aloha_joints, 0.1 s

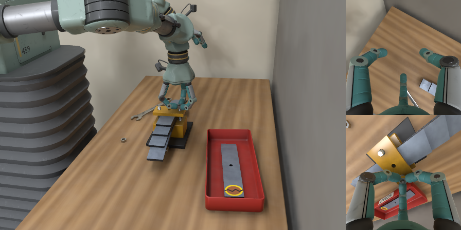R joints 98 -5 -115 75 -98 80 -153, 501 89 937, 1 0 -100, 90 43 1, 13, tips 0 -15 132, 12 6 132, -13 6 132. L joints 97 74 -100 127 -157 95 0, 498 418 1040, 57 25 -78, 75 -55 37, 80, tips 0 48 147, 41 -24 147, -41 -24 147. Torso joints 411. Base. Camera 698 -824 1368, -21 87 -44, 98 21 -4
[1.701, 1.292, -1.751, 2.223, -2.742, 1.652, -0.002, 0.56, 0.000, 0.048, 0.147, 0.041, -0.024, 0.147, -0.041, -0.024, 0.147, 1.709, -0.085, -2.001, 1.307, -1.713, 1.398, -2.675, 0.09, 0.000, -0.015, 0.132, 0.012, 0.006, 0.132, -0.013, 0.006, 0.132, 0.411, 0.000, 0.000, 0.000]

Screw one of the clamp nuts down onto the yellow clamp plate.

[1.701, 1.292, -1.751, 2.223, -2.741, 1.652, -0.002, 0.56, 0.000, 0.048, 0.147, 0.041, -0.024, 0.147, -0.042, -0.024, 0.147, 1.703, -0.086, -2.004, 1.305, -1.716, 1.394, -2.673, 0.00, 0.000, -0.011, 0.130, 0.007, 0.003, 0.128, -0.008, 0.003, 0.129, 0.411, 0.000, 0.000, 0.000]
